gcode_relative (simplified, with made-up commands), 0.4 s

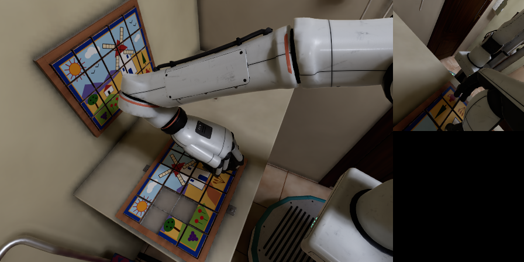R 492 194 904, 0 1 -100, -85 -52 0, 67, tips 21 22 177, 34 110 178, 9 110 178, -14 57 94, -31 56 84. Base. Camera 291 412 1437, 46 -39 -79, -72 -69 -8

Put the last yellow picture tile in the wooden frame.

G91 G1 X48.6 Y-80.8 Z-0.2 A0.0 B0.0 C9.7 S67.1
M100 (little) 0.8 -1.0 0.4
